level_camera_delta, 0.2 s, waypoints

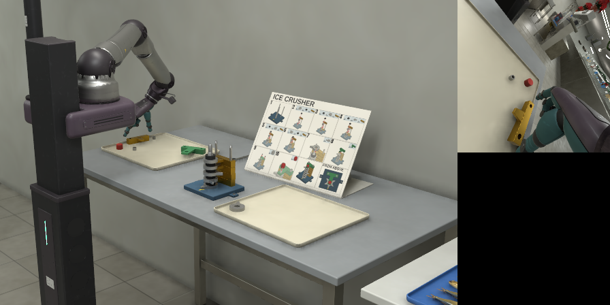R -369 763 2732, -16 97 20, -78 0 -63, 72, tips 15 -12 123, 15 105 124, 6 44 74, -10 40 66, -21 39 60. Base. Camera 813, 0 30 95, 100 0 0

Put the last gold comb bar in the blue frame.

R501521501500500500500t500500500i500500501m500500500r500500500l500500500 B500500500
